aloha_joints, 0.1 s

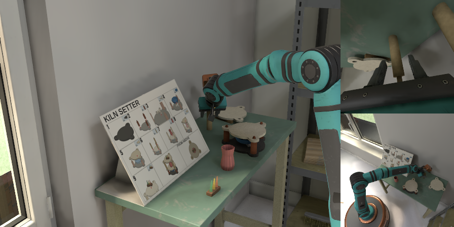R joints -9 15 101 -35 29 50, 908 65 72, 64 -18 -74, 28 96 0, 52. Camera -683 848 789, 87 -33 -37, -37 -93 -3
[-0.149, 0.258, 1.769, -0.610, 0.502, 0.878, 0.47]

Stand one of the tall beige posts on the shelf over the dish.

[-0.144, 0.269, 1.765, -0.610, 0.493, 0.878, 0.47]
